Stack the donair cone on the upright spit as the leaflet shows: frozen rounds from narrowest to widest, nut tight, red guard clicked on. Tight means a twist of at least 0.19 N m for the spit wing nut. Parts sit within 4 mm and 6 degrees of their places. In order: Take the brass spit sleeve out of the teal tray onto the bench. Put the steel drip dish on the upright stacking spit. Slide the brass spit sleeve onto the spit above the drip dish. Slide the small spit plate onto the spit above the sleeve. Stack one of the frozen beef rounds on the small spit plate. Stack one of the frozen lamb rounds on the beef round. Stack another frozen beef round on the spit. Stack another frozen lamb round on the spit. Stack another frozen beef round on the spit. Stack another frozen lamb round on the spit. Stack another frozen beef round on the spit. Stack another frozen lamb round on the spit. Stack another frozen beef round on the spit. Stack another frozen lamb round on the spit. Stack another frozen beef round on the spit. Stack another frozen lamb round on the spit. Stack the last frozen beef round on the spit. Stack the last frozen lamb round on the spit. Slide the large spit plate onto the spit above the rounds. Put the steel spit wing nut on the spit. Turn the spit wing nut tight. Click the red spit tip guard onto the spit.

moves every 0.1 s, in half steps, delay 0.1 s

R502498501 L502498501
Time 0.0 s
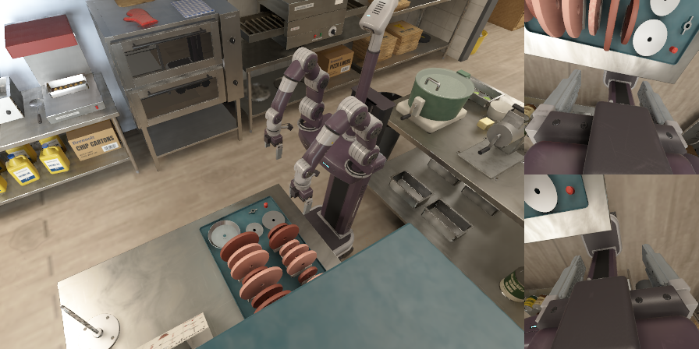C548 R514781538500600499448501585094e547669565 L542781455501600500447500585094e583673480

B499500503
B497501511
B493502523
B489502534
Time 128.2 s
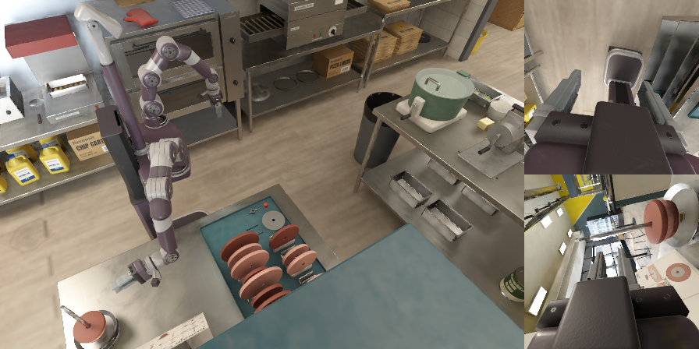C548 R362788364418510443509599505022e407723431 L435781623499600500544500410094e392673603

B552511490
B556512489
B560513488
B564514487
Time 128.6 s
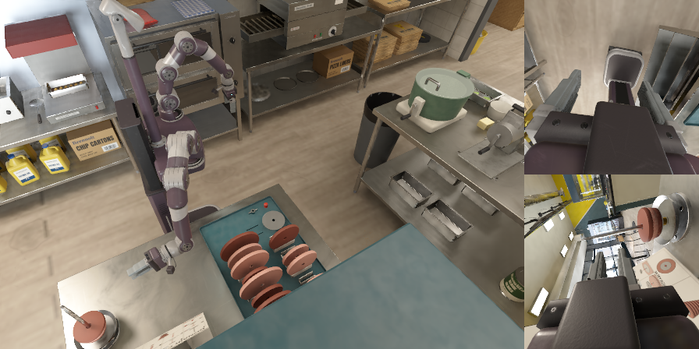C548 R375788378417510446509599505022e422723444 L455781635499600500541500409094e412673616

B566515486
B568515486
B569515486
B570515486
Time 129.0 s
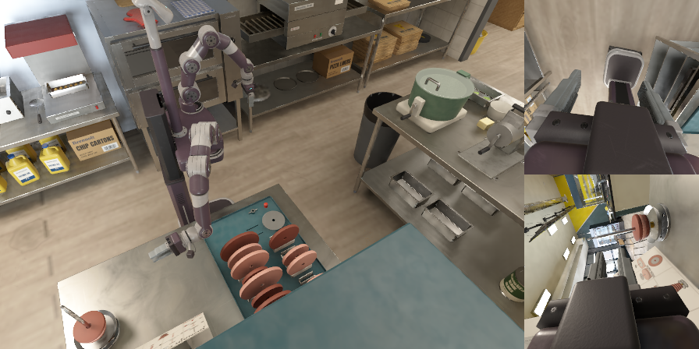C548 R394788399414510450509599505022e446723464 L486781651499600500537500407094e446673636

B570515486
B570515486
B568515487
B566514487
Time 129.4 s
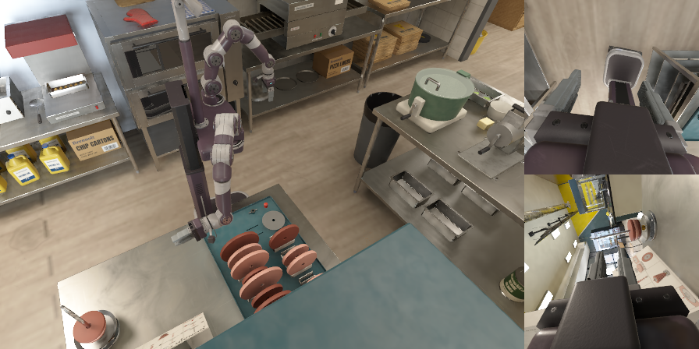C548 R410788415412510453509599504022e463723476 L512781663499600500534500406094e467673648

B564514487
B560513488
B556512489
B552511489
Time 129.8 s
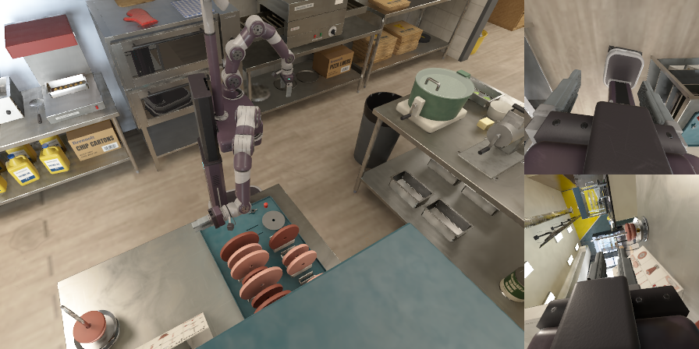C548 R431788432410510457509599504022e487723493 L543781677499600500529500404094e500673665

B547510490
B541509492
B535508493
B530507494
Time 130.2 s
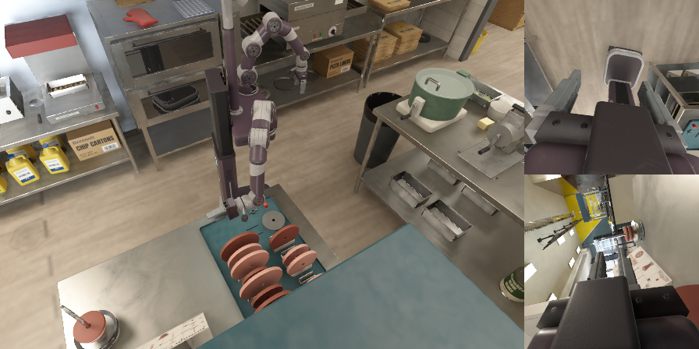C548 R444788443409510459509599504022e501723501 L563781684499600500527500404094e518673673

B523505495
B516504497
B510502498
B505501498
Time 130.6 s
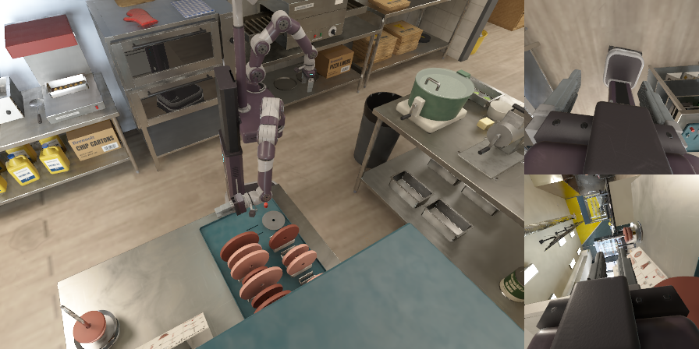C548 R450788448409510460509599503022e506723504 L572781687499600500526500403094e525673676

B505499493
B512497483
B521496472
B529494463
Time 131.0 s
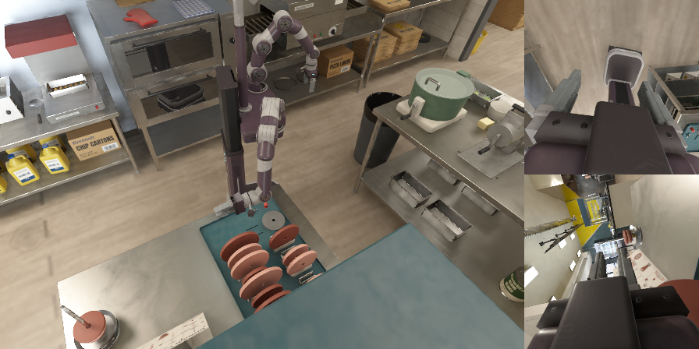C548 R446788450407511464510599503022e507723504 L577781684500600500522500402094e534673675

B536492453
B542490445
B547488437
B551487431
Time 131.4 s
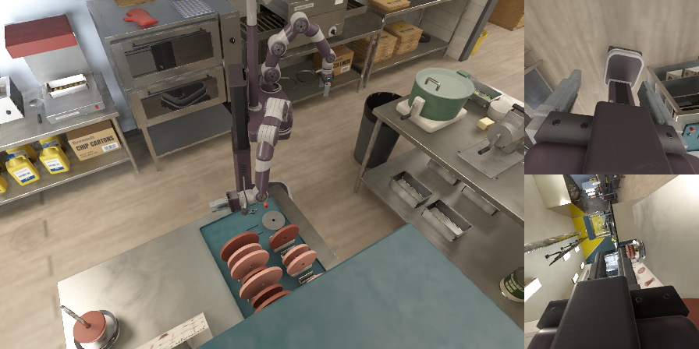C548 R440788458403510478510599501022e506723503 L604781671499600500507500400094e561673666

B555486427
B558485424
B559484421
B559484421
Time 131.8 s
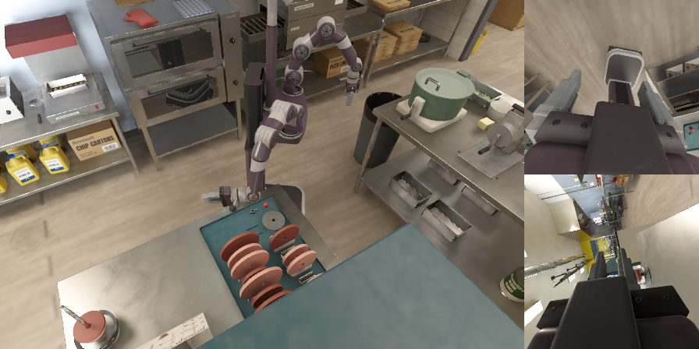C548 R431788470401510498510599499022e505723501 L634781646499600500487500401094e588673653

B558485423
B556486426
B553487430
B548488435
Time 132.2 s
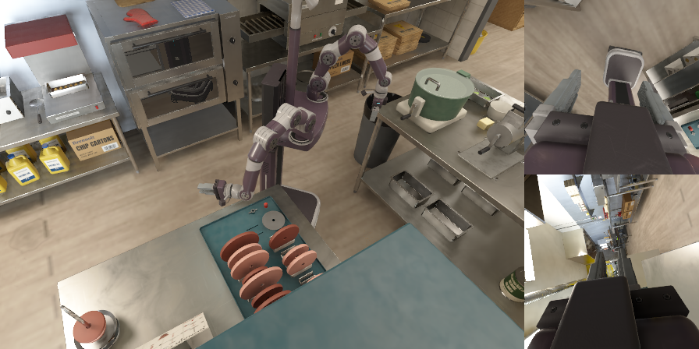C548 R424788488403510524510599497022e504723499 L666781605499600501462500408094e625673620

B543489442
B538491450
B531493459
B523495469
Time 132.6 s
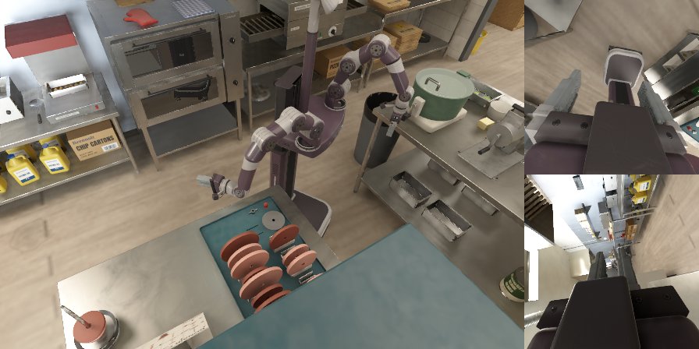C548 R422788500409510540509599495022e502723498 L680781575499600501447500415094e642673599

B515497479
B508498490
hold
hold
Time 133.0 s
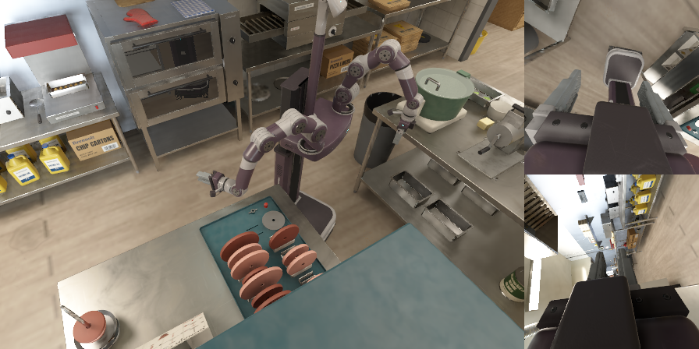C548 R422788505411510544509599495022e502723498 L683781565499600501442500418094e645673593

hold
hold
hold
R502500501 L502502501
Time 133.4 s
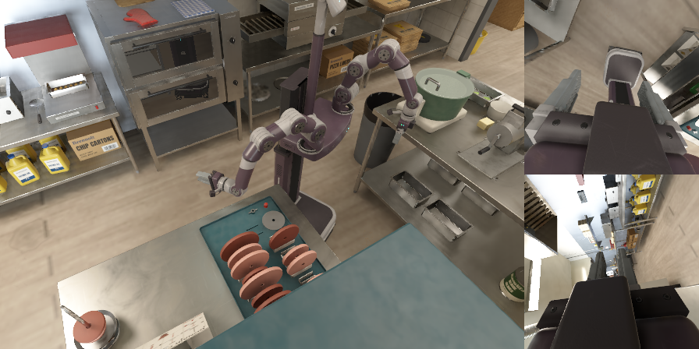C548 R421788505411510544509599495022e502723497 L683781565499600501442500418094e645673593

R502510501e500514500 L502512501e500512500
R500528502e500530500 L500530502e500530500
R500542502e500544498 L500544502e500542498
R502546501e498548499 L502548501e503546497
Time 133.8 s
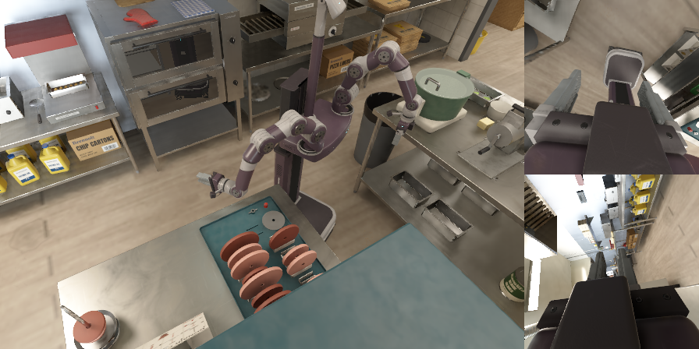C548 R421793505411510544509599495022e501729497 L683786566499600501443500418094e645679593

R502546501e500548498 L502548501e503544497
R502538501e500542500 L502540501e500540500
R502524501e502528501 L500526502e493534504
hold
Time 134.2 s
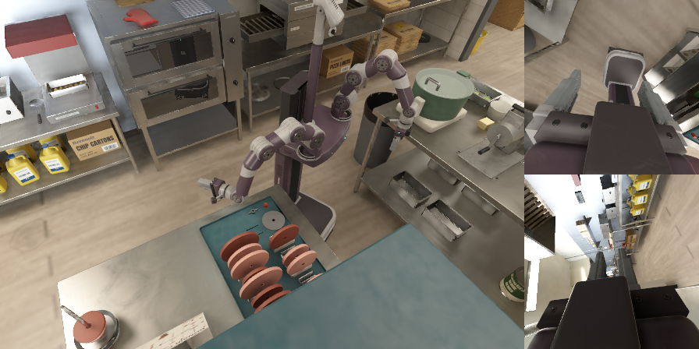C548 R421802505411510544509599495022e501737497 L683795565499600501443500418094e646686593

hold
hold
hold
L502500500
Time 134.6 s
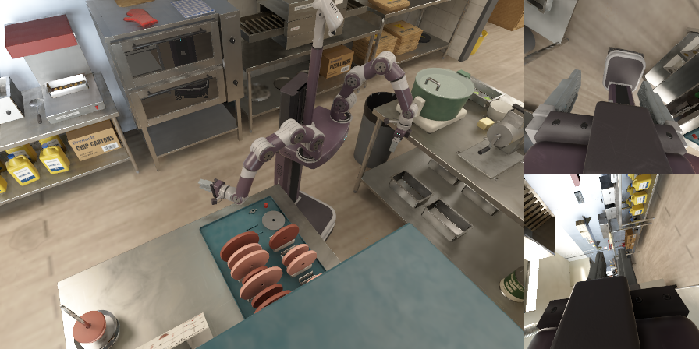C548 R421803505411510544509599495022e502738497 L683796566499600501443500418094e645688593

R508492492503498497508
R526478464509494494500
R544466439515488488500
R555458426521486484500
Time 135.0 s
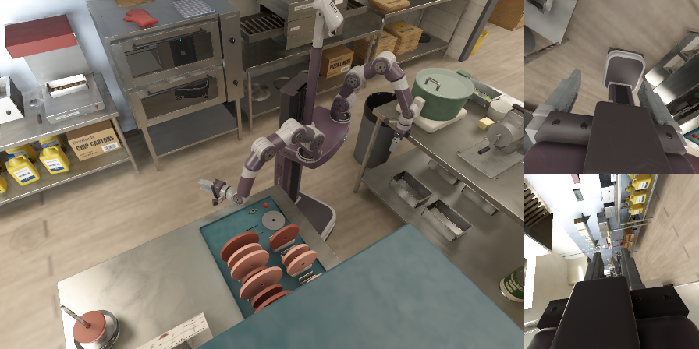C548 R425800499410512542513599500030e506733494 L683796565499600501443500418094e645688593

R560454421523486484500
R562456420523484484500
R564460420522484482500
R568464420522482482500
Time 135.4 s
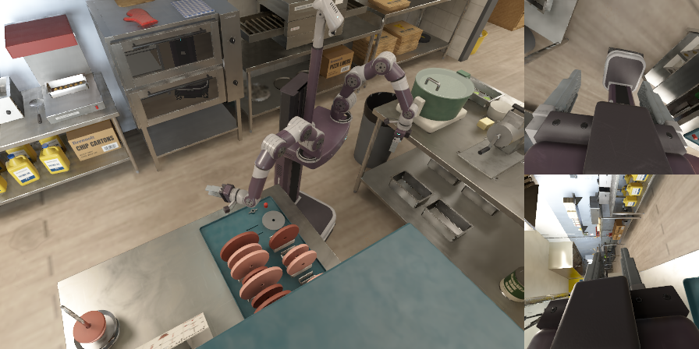C548 R438791482407517533524595519030e518722488 L683796565499600501443500418094e645688593

R570468420522480482500
R573472421525480483500
R573476423525480483500
R572480428521480484500
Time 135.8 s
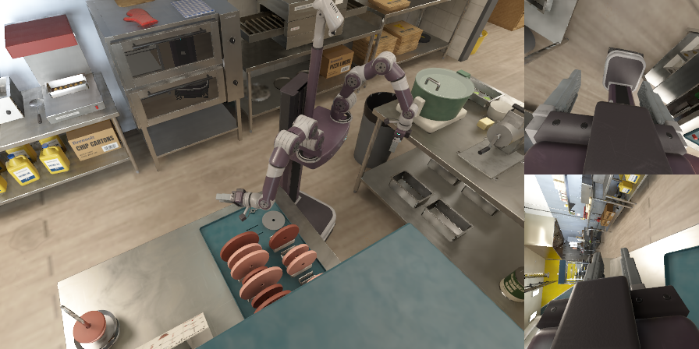C548 R454785464406524522532586539030e531714483 L683796565499600501443500418094e645688593

R570484435521480486500
R566486442519480487500
R567490441519480487500
R575492437521478486500
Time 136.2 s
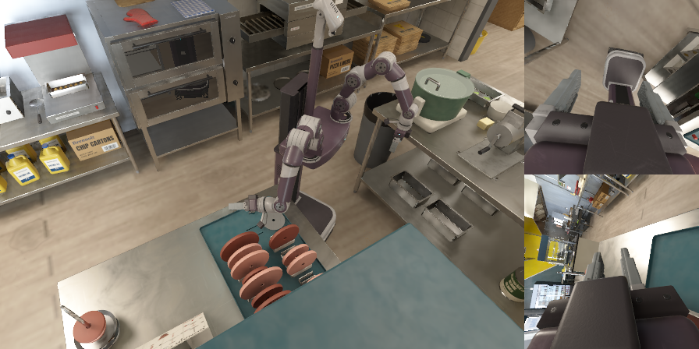C548 R468782452406531513533577555030e538710482 L683796565499600501442500418094e645688593

R582496435523476486500
R587498436525474485500
R587502438525474485500
R588506440523474486500
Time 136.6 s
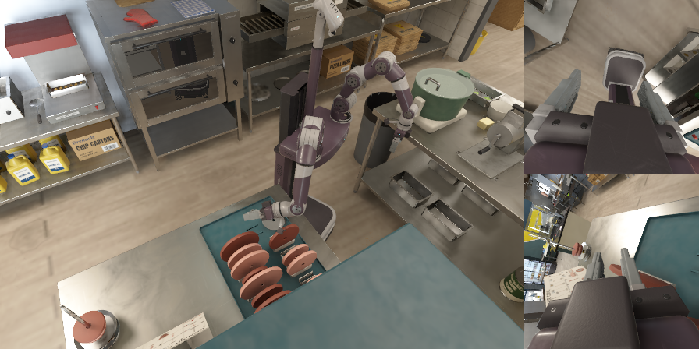C548 R488781436408540501527561575030e551707479 L683796565499600501443500418094e645688593

R588510442523472486500
R591512444523472486500
R592514447522472488500
R592518449522470488500
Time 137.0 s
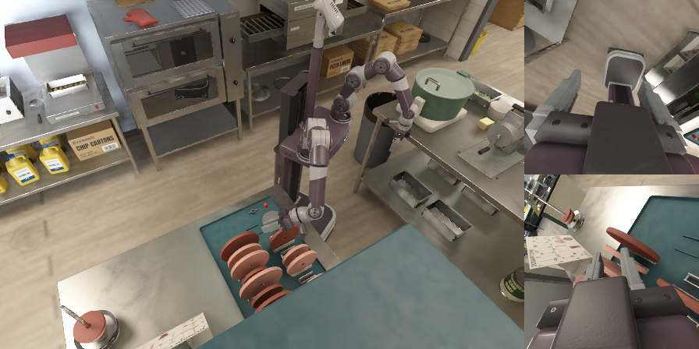C548 R505784424413548492517546587030e558707477 L683796565499600501442500418094e645688593

R593522451522470488500
R594524455522470488500
R594528457522470488500
R595532459522470490500
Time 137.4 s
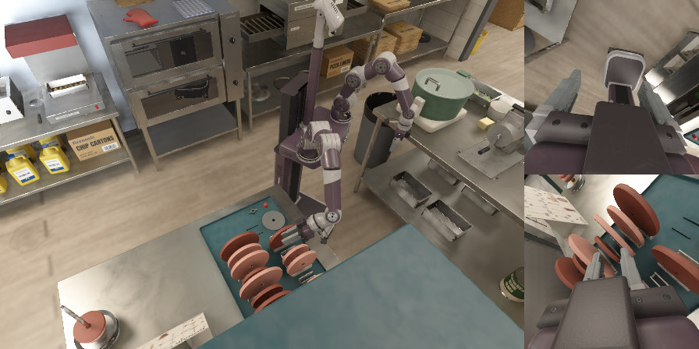C548 R525788413420557482500530595030e567710475 L683796565499600501442500418094e645688593

R597534461520470491500
R598538464520468489500
R597540467520468489500
R597544469520468491500
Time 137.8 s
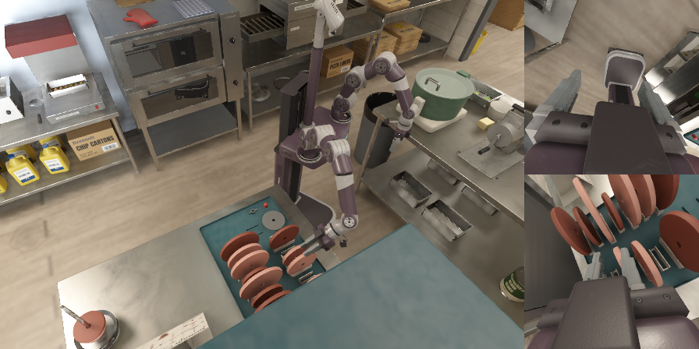C548 R549797403430567474477513596030e578717471 L683796565499600501442500418094e645688593

R598548471518468491500
R596552471518468491500
R574552475514472492500
R529552478507482494500
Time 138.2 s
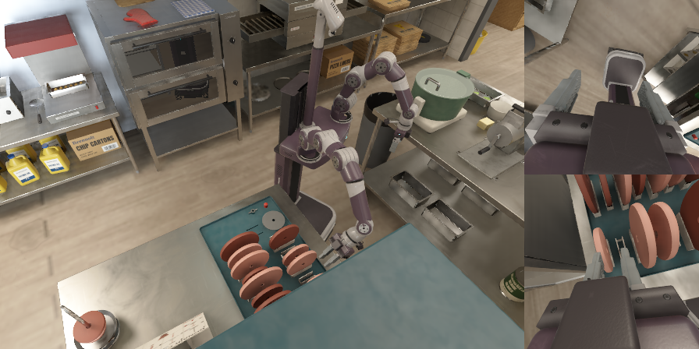C548 R568806397440574470458502591030e585725468 L683796565499600501442500418094e645688593

R494544483503492497500
R487522491501496498500
R496504499
hold
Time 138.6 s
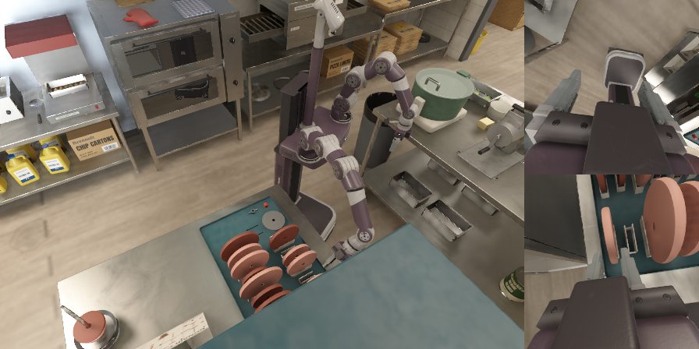C548 R571815393444577468450500587030e585732465 L683796565499600501442500418094e645688593

hold
hold
hold
R497498503
